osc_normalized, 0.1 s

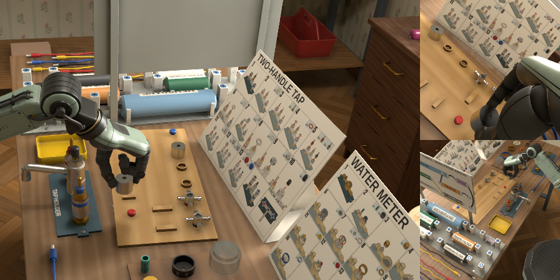R 567 65 131, 1 0 -100, 94 33 1, 15, tips 20 32 149, 20 82 150, 8 52 78, -13 50 71. Base. Camera 620 -978 929, 10 83 -55, 99 -6 9

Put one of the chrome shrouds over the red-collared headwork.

[-0.075, 0.086, 0.085, 0.000, 0.000, 0.000, 0.99, 0.000, 0.000, 0.000, 0.000, 0.000, 0.000, 0.000, 0.008, -0.006, 0.000, 0.005, -0.008, 0.000, 0.000, 0.000]
